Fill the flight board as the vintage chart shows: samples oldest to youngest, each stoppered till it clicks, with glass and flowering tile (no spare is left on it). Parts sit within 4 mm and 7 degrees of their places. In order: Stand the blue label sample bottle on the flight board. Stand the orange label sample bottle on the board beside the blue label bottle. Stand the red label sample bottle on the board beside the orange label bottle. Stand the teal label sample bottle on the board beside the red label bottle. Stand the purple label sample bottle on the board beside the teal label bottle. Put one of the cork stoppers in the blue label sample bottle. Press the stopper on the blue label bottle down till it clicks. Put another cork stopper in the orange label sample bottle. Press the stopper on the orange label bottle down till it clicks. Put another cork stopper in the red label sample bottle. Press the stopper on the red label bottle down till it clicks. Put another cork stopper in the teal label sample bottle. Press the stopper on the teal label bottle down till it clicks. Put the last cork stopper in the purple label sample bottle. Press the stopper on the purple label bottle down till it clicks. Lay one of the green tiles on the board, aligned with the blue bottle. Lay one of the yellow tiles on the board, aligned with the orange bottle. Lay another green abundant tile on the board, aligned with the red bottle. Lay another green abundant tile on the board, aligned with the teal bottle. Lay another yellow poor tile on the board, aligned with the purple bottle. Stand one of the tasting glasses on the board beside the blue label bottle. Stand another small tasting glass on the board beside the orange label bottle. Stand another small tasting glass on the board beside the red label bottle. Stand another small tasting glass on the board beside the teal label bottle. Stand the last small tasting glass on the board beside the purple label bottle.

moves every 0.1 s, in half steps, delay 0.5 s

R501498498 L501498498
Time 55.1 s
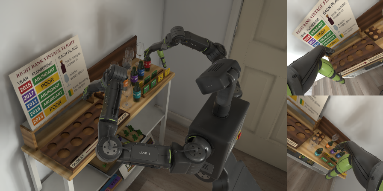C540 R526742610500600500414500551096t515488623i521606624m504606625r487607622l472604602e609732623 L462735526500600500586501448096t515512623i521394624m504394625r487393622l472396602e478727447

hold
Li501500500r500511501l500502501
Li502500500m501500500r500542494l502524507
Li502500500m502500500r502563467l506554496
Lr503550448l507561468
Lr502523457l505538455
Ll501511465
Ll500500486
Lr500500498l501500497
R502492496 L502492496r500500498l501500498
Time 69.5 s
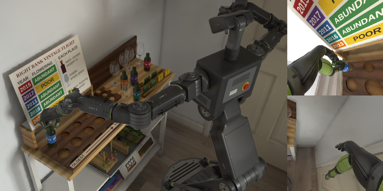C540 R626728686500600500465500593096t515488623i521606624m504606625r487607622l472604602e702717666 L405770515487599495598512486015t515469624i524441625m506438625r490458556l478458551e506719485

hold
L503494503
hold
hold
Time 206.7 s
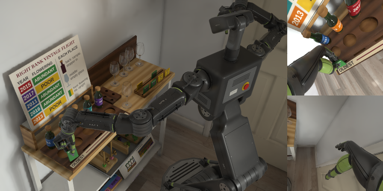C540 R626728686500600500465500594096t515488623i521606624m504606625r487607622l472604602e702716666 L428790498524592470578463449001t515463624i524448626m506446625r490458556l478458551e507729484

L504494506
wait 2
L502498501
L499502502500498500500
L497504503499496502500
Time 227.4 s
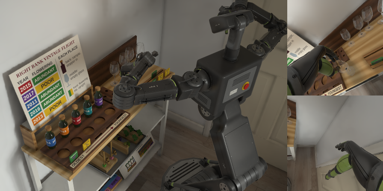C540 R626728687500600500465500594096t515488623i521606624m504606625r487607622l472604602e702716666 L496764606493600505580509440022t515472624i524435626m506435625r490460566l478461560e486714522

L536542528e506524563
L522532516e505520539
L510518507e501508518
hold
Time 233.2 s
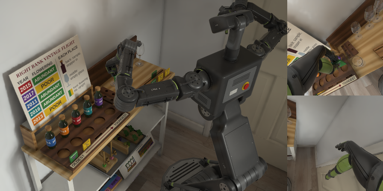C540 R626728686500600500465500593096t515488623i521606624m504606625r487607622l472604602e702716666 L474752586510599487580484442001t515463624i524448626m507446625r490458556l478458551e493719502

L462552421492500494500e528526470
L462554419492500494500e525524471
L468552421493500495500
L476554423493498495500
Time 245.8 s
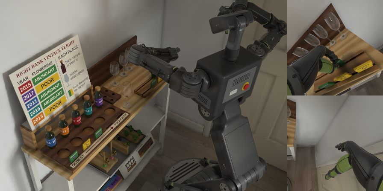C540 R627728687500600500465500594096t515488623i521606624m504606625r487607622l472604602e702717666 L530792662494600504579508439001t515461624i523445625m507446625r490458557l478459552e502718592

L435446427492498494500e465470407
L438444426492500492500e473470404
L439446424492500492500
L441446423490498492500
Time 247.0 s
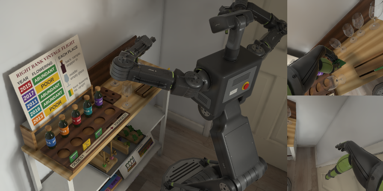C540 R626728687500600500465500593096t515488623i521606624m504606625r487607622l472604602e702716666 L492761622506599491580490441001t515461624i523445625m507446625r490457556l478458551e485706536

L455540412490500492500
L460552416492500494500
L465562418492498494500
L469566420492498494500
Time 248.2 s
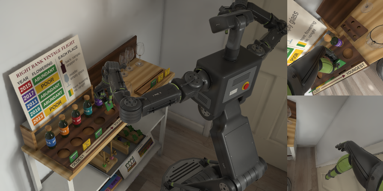C540 R626728686500600500465500593096t515488623i521606624m504606625r487607622l472604602e702716666 L465780566523593471577465448001t516462624i524445625m507446625r490457556l478458551e499726493

hold
hold
hold
hold
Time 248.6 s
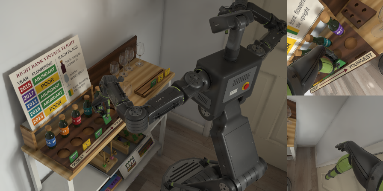C540 R626728686500600500465500594096t515488623i521606624m504606625r487607622l472604602e702716666 L464789555524592470577463448001t516462624i524445625m507446625r490457556l478458551e504730488

L501498503
hold
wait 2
L504502500501504503500
L506504500502512505500t500485495m499509495
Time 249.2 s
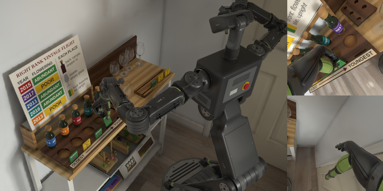C540 R626728686500600500465500593096t515488623i521606624m504606625r487607622l472604602e702716666 L464790555524592470577463448001t516462624i524445625m507446625r490457556l478458551e504730488

L508506501502516505500
L504508500501512503500
L503508499
L499504502
L498502504
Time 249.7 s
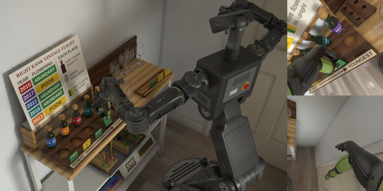C540 R626728686500600500465500593096t515488623i521606624m504606625r487607622l472604602e702716666 L465790556522593470576464446001t516462624i524445625m507446625r490457556l478458551e504730487

L498500504503500503500
L500498504505500509500
L508496501509500515500
L514496497513500521500
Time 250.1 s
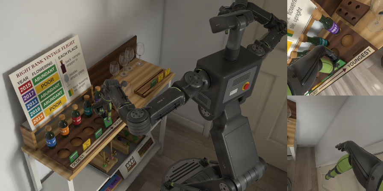C540 R626728686500600500465500593096t515488623i521606624m504606625r487607622l472604602e702716666 L465792556518593469573466441001t516462624i524445625m507446625r490457556l478458551e505730487

L516496494516500524500
L514498493516500524500
L514500493517500522500
L514502493516500520500e552530470
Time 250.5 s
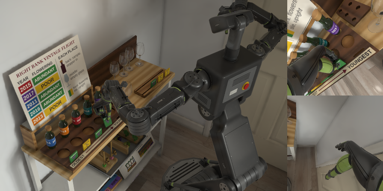C540 R626728686500600500465500594096t515488623i521606624m504606625r487607622l472604602e702716666 L465792557514595471574470440001t516462624i524445625m507446625r490457556l478458551e507731485

L512502492516500520500e553528472
L509504493515500515500e549522475
L507506490516500509500
L502508490517500501500
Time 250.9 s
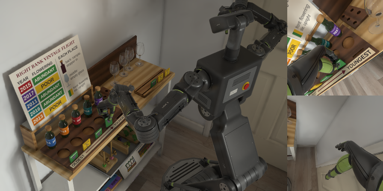C540 R627728686500600500465500594096t515488623i521606624m504606625r487607622l472604602e702716666 L467792556498598482578491438001t516462624i524445625m507446625r490457556l478458551e517735477

L498510490515500495500
L496506494511500494500
hold
hold
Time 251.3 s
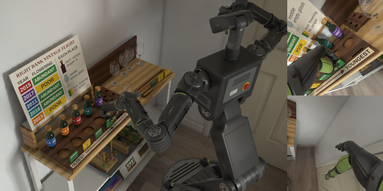C540 R627728686500600500465500593096t515488623i521606624m504606625r487607622l472604602e702716666 L469793554485599494578508438001t516462624i524445625m507446625r490457556l478458551e528741472

hold
hold
hold
L500500500
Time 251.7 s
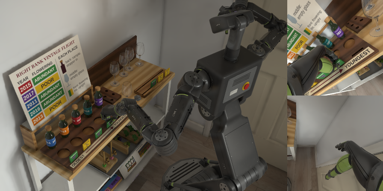C540 R627728686500600500465500593096t515488623i521606624m504606625r487607622l472604602e702716666 L469795553488599504578512438001t516462625i524445625m507446625r490457556l478458551e531741470

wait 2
Lt499486495i499505498
L499498502t500493498i500503499m499504498
Lt500501500i500499500m500499500
Lt500502500i500498500m500498500
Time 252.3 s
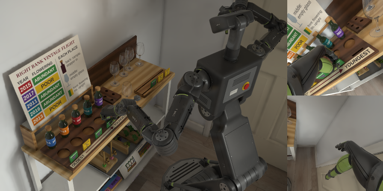C540 R627728686500600500465500594096t515488623i521606624m504606625r487607622l472604602e702716666 L469795553488599504578512438001t516462625i524445625m507446625r490457556l478458551e532741470

L500498500t500504500i500496500m500496500
Lt500506500i500493500m500492500r500501502l500501502
L500496500i500495500m500494500r500501504l501502503
L500482500t499503500r500503505l501502506
L501466503r500501506l500500504
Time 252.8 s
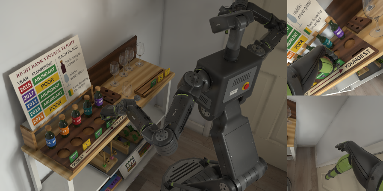C540 R627728686500600500465500594096t515488623i521606624m504606625r487607622l472604602e702716666 L469795553488599504578512438004t516463625i524444625m507445625r490457556l478458551e531741470

L504458510l500500503e492496503
L507456525t500503499i500497500m500497500r500499503l500500502e481498509
L513456542r500500502e467500516
L519456558t500502500r500500502
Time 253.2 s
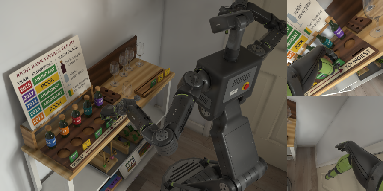C540 R626728686500600500465500594096t515488623i521606624m504606625r487607622l472604602e702716666 L469794553488599504578512439016t516469625i524438625m507438625r490458559l478460554e531740470

L526454572l501500501
L532448583
L536446585501500498500
L539448584l500501501
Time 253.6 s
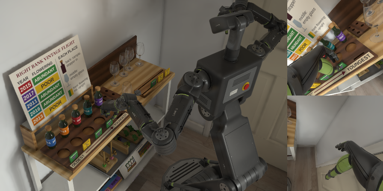C540 R627728686500600500465500593096t515488623i521606624m504606625r487607622l472604602e702716666 L470785556488599504578512439019t515470624i524436625m507437625r490459564l478460558e528740471

L541450582499502497500
L542454585
L547466585501502498500
L550476586
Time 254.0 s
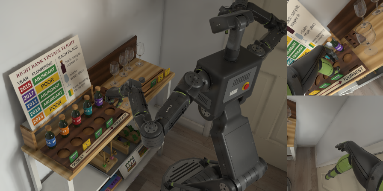C540 R626728686500600500465500594096t515488623i521606624m504606625r487607622l472604602e702716666 L476775572488599504578512438022t515472624i524435625m507435625r490459566l479460559e511734481

L552492587501500498500e448436613
L555506586501500498500e459438622
L556516582501502498500
L560524579
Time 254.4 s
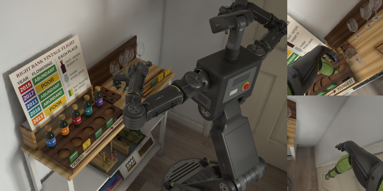C540 R626728686500600500465500594096t515488623i521606624m504606625r487607622l472604602e702716666 L485765590489599504578511438022t515472625i524435625m507435625r490459566l479461560e495722500

L562528578
L561530576501500498500e503484627
L564530575502502496500
L566530571
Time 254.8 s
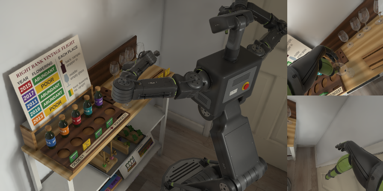C540 R626728687500600500465500593096t515488623i521606624m504606625r487607622l472604602e702716666 L497764609491599504577510437022t515472625i524435625m507435625r490459566l479461560e486710526

L568530570
L569528568e535512608
L568528566503502499500e544514601
L568528561e546518591
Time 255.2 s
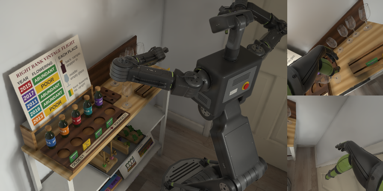C540 R626728687500600500465500594096t515488623i521606624m504606625r487607622l472604602e702716666 L510771627492600504577509437022t515472625i524435625m507435625r490459566l479461560e486707554

L562526554e545520578
L551522543
L536522528501500498500
L522520516
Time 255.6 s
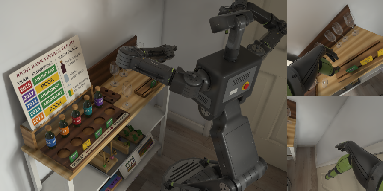C540 R627728687500600500465500594096t515488623i521606624m504606625r487607622l472604602e702716666 L525778643493600504577508436022t515472625i524435625m507435625r490459566l479461560e493710578

L509512504
hold
L499498497
hold
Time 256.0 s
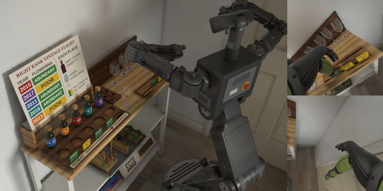C540 R627729687500600500465500594096t515488623i521606624m504606625r487607622l472604602e702716666 L538784654494600505576508436022t515472625i524435625m507435625r490459566l479461560e502714592

L499500497
L498506495
L497516492
L498524495
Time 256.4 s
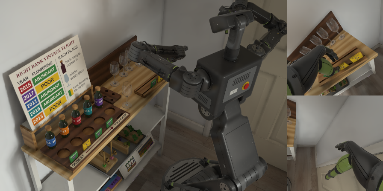C540 R626728687500600500465500593096t515488623i521606624m504606625r487607622l472604602e702716666 L540786655494600505576508436022t515472625i524435625m507435625r490459566l479461560e503716593

L500530496
L500532496
L499526497t500494500i500505500m500505500e506514507
L501516498e506502507
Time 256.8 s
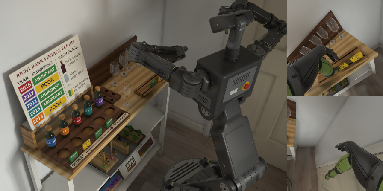C540 R627728687500600500465500594096t515488623i521606624m504606625r487607622l472604602e702716666 L539788655494600505576508436022t515472625i524435625m507435625r490459566l479461560e503717593

L501508498i500505500m500505500e503504503
L499502497t500495500i500505500m500505500
Lt500495500i500505500m500505500
Lt500495500i500505500m500505500
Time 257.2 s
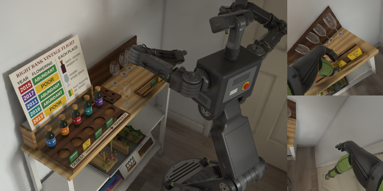C540 R627728687500600500465500594096t515488623i521606624m504606625r487607622l472604602e702716666 L539795655494600505576507436020t515471625i524436625m507436625r490459566l479461560e503721594

Lt500495500i500505500m500505500
Lt500498500i499501500m500501500
Lt501492497i499503498m499502498r500500499l500500499
L499500497t501486494i498505497m499505496r500500497l501500497
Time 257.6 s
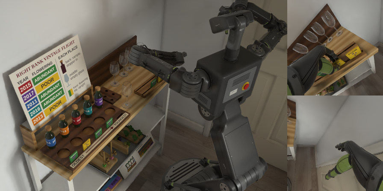C540 R627728687500600500465500594096t515488623i521606624m504606625r487607622l472604602e702717666 L539796655494600505576508436006t515464625i524442625m507443625r490459566l479461560e503721594

Lt502483493i498508497m499507496
Lr500500497l501499497
Lt502485495r500500497l501500497
Ll500500498
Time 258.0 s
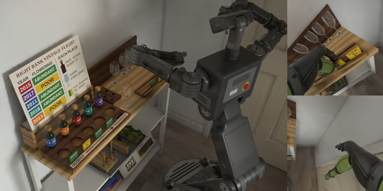C540 R627728687500600500465500593096t515488623i521606624m504606625r487607622l472604602e702717666 L539796655494600505576508436003t515463625i524444626m507445626r490459566l479461560e503721594

Lr500500497l500500498
hold
Lr500499497l500499498
L498498495
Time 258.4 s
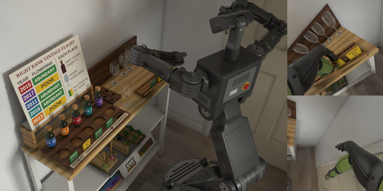C540 R627728687500600500465500594096t515488623i521606624m504606625r487607622l472604602e702717666 L539796655494600505576508436001t515461624i523445625m506445625r490459562l479461556e503721594

hold
L500496496t501485494r499499498l500499498
hold
L499498497
hold
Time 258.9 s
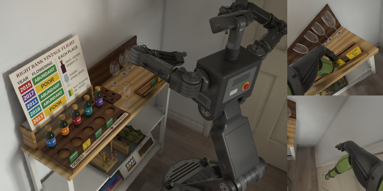C540 R627728687500600500465500594096t515488623i521606624m504606625r487607622l472604602e702717666 L539796655494600505576508436001t515461624i523445625m506445625r491459558l479460553e503721594

L499490497
L499474497
L493454497
L482442497
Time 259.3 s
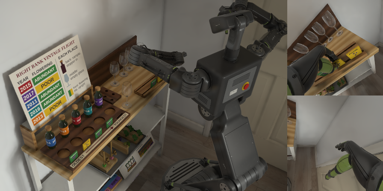C540 R627728687500600500465500593096t515488623i521606624m504606625r487607622l472604602e702717666 L539796655494600505576508436001t515461624i523445625m506445625r490458556l478459551e503721594

L465434490498500499500e479454467
L447430476497500497500e467448445
L436432462495500496500
L429442448493498495500
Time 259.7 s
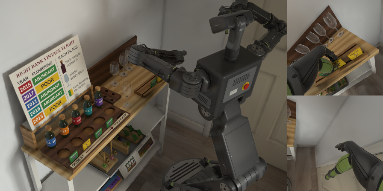C540 R627728687500600500465500594096t515488623i521606624m504606625r487607622l472604602e702717666 L538791654494600505576508436001t514461624i523445625m506445625r490458556l478459551e502719592

L425446440492498492500
L428450435490498492500e467478404
L431452432490498492500e475482405
L434454431489496491500e479488405
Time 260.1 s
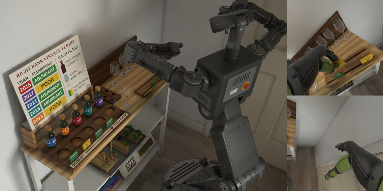C540 R627728687500600500465500593096t515488623i521606624m504606625r487607622l472604602e702716666 L528777650496600503577505436001t514461624i523445625m506445625r490458556l478459551e495709581

L434454429487496490500e487490408
L437454428487496490500
L438456426487496490500
L439460422487496490500
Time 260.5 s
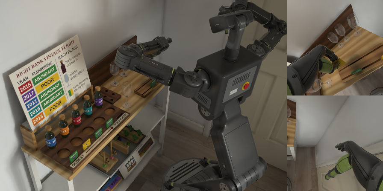C540 R626728687500600500465500593096t515488623i521606624m504606625r487607622l472604602e702716666 L513766636501600497578497437001t514461624i523445625m506445625r490458556l478459551e488704559

L441468419487498490500
L441478414487498490500
L445492414487496490500
L450502414487496490500
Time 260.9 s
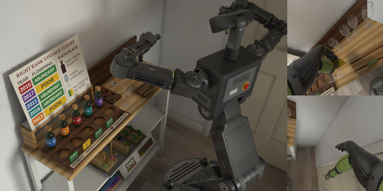C540 R627728687500600500465500593096t515488623i521606624m504606625r487607622l472604602e702716666 L499757621509599487579485440001t514461624i523445625m506445625r490458556l478459551e485704540

L459518422490498493500
L468536432492498494500
L477558442493498497500
L482578451494500498500
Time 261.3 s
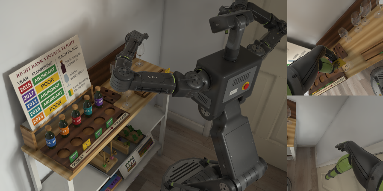C540 R626728687500600500465500593096t515488623i521606624m504606625r487607622l472604602e702716666 L486752602517596479578473444001t514461624i523445625m506445625r490458556l478459551e487709523

L486588455496500498500t501486495i499508497r500499500l500499500
L489590454498498499500
L494584458498498499500
L498574462
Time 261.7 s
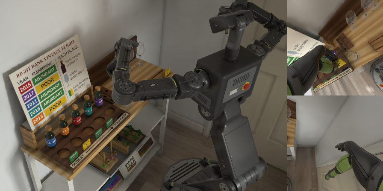C540 R626728687500600500465500593096t515488623i521606624m504606625r487607622l472604602e702716666 L479760587522594473578466447001t514461624i523445625m506445625r490458556l478459551e489716511

L503558473
L506544481500500500500
L505528489
hold
